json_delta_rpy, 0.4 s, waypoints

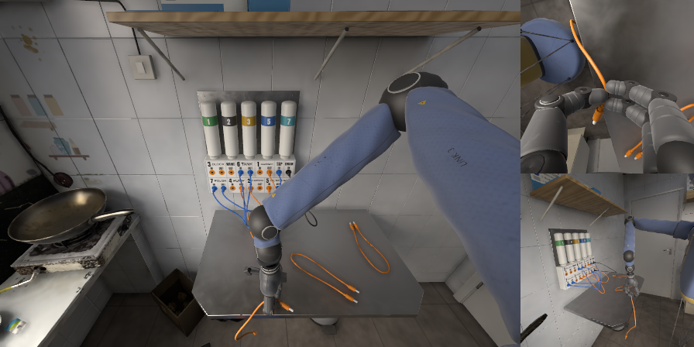R 501 12 51, -1 -9 -100, 99 -13 0, 0, tips 0 -11 159, 15 7 161, -15 7 161. Base. Head 7 31. Camera 146 9 773, 85 11 -51, 13 -99 0

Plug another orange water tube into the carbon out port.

{"arm": {"position": {"x": 1.0, "y": -0.8, "z": 0.6}, "rotation": {"roll": -0.1, "pitch": 0.0, "yaw": 0.5}, "thumb": {"thumb_x": 0.0, "thumb_y": 3.8, "thumb_z": -2.3}, "index": {"index_x": 0.0, "index_y": -3.1, "index_z": -2.3}, "middle": {"middle_x": 0.0, "middle_y": -3.7, "middle_z": -2.3}}, "base": {"forward": 0.4, "left": 0.1, "turn_left": 0.0}, "head": {"pan": -0.1, "tilt": 0.1}}
